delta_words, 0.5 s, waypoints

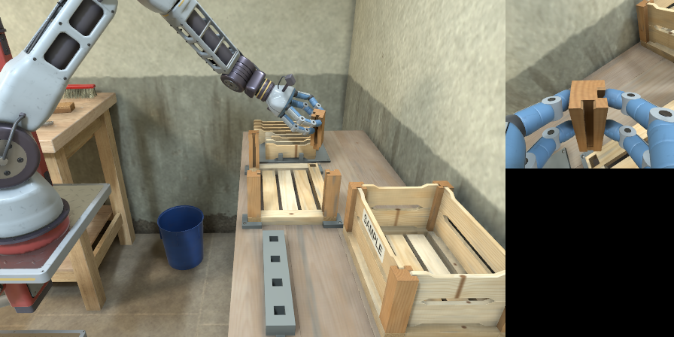R 171 333 935, 85 50 -15, -37 38 -85, 26, tips 18 -22 146, 18 20 146, -18 20 146, -18 -22 146. Base. Camera 522, -1 46 89, 100 1 0

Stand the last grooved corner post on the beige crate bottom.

R right 4 down 57 away 65 tipnear 22 ccw 23 close 15t500516494i500479492m500477491r500523491 B500500500
